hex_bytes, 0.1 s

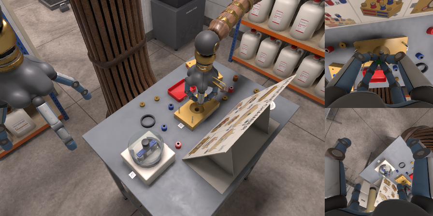R -310 444 339, 0 100 0, 72 0 69, 195, tips 0 -110 179, 109 0 179, 0 109 179, -109 0 179. L 128 726 634, 0 100 1, -13 1 -99, 15, tips 0 18 178, 18 0 178, 0 -17 179, -17 0 178. Base. Camera 816, -4 78 63, 100 5 0

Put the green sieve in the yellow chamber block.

8008008008008008000008008008008008008008008008008008008007EC81186A800800800FF1800800800800800800800800800800800800800800800
